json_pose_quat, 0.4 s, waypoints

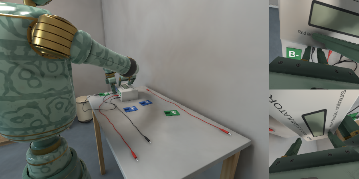R 612 113 92, 27 62 -73, -92 39 0, 91. L 522 151 38, 12 -5 -99, -40 -92 0, 22. Base. Camera -81 -712 400, 65 69 -32, 72 -70 -3
{"right": {"position": [0.612, 0.113, 0.092], "rotation": [0.305, -0.513, 0.777, 0.201], "gripper": 0.091}, "left": {"position": [0.522, 0.151, 0.038], "rotation": [0.012, 0.977, -0.203, 0.066], "gripper": 0.022}, "base": [0.000, 0.000, 0.000]}

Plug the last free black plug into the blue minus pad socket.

{"right": {"position": [0.602, 0.087, 0.117], "rotation": [0.292, -0.531, 0.773, 0.185]}, "left": {"position": [0.502, 0.159, 0.079], "rotation": [0.026, 0.987, -0.151, 0.049]}}
